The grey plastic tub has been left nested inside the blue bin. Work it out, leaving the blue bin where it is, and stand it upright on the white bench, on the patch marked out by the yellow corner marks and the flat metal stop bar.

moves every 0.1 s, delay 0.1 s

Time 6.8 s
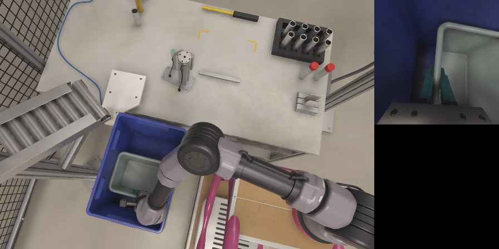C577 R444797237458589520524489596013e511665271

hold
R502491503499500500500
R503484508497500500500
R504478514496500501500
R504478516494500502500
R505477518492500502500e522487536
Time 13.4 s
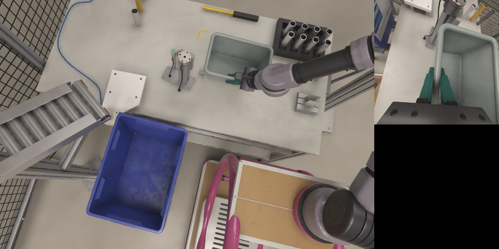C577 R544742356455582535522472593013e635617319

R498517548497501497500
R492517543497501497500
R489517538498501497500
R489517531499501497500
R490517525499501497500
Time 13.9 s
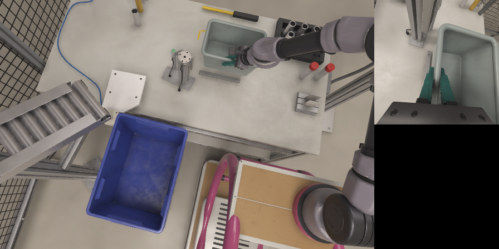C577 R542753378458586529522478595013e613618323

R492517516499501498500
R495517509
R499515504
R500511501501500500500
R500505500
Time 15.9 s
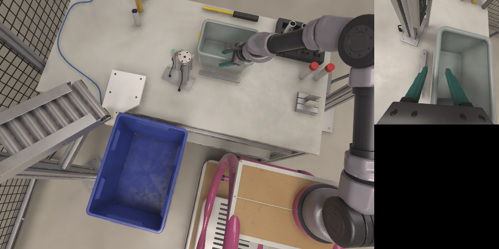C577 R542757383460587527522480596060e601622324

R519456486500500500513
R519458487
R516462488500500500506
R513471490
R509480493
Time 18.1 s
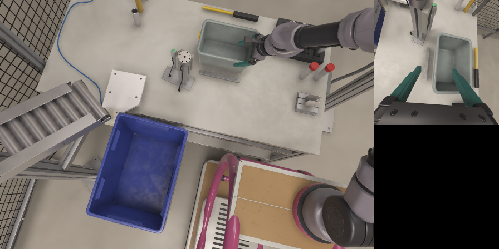C577 R552733376460587527522480596080e606598309

done
